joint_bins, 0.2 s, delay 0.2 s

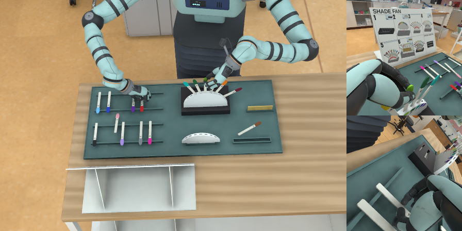R joints 60 63 -57 87 136 -81 -52, 493 -225 18, 1 0 -100, -18 98 0, 1, tips 14 28 91, 15 47 92, 6 37 57. L joints 57 50 -33 119 85 -77 105, 495 45 196, -13 -73 -68, -99 6 13, 0, tips 14 -34 104, 18 -45 102, 4 -45 100. Torso joints 214. Base. Camera 1625 192 1605, -56 -14 -82, -17 98 -6

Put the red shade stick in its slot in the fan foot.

130 131 129 131 130 126 132 2 128 128 128 128 128 128 128 128 128 128 129 128 129 128 128 128 0 128 131 129 128 127 129 129 127 129 128 128 128 128
